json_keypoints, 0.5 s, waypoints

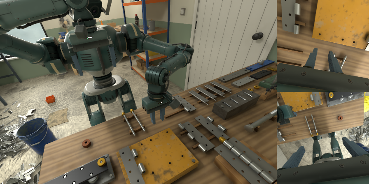R 350 -38 330, 0 0 -100, 0 -100 0, 110. L 479 131 91, 1 0 -100, 1 -100 0, 32. Base. Camera 820 -66 509, -77 28 -57, 41 91 -10
{"right": {"points": [350.4, -38.1, 450.0, 350.6, 27.1, 330.1, 350.4, -102.9, 329.9]}, "left": {"points": [477.4, 131.4, 210.8, 479.1, 105.6, 90.8, 478.7, 157.4, 90.8]}, "base": [0.0, 0.0, 0.000]}

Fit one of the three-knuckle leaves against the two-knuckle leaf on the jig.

{"right": {"points": [350.4, -38.1, 450.2, 350.6, 27.1, 330.3, 350.5, -102.9, 330.2]}, "left": {"points": [393.1, 302.6, 202.3, 394.1, 277.7, 82.1, 394.2, 329.6, 82.6]}, "base": [-0.2, 0.0, 0.000]}
